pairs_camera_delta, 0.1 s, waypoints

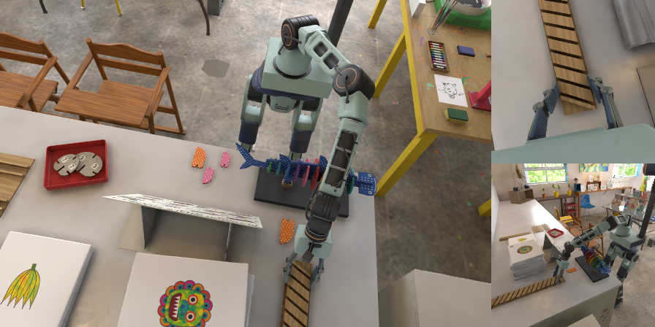R 165 346 1067, -16 84 52, -98 -20 2, 67. Base. Camera 1100, 9 -54 -83

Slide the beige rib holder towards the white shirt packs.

position x=-2 y=+1 z=-1 rotation rx=-0.4 ry=-0.1 rz=+0.1 grip=-11 | base forward=+0 left=+0 turn_left=+0.0
